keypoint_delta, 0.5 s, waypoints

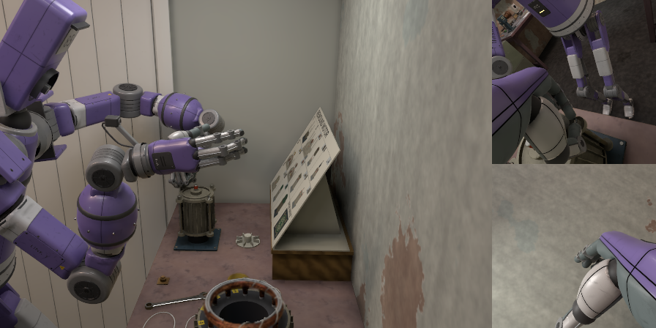R -49 257 861, 79 -18 59, 58 -10 -81, 96, tips 15 -12 123, 21 106 124, 4 106 125, -13 107 122. L -193 586 1360, 0 100 0, 74 0 68, 2, tips 18 -34 106, 18 -57 108, 7 -45 63, -10 -43 55. Base. Camera 747, 0 35 94, 100 0 0

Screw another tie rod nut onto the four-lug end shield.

R500501499500499501500498501t500500500 L500490499504499505496499498t500504500i500496500m500500500r500500500 B500500500
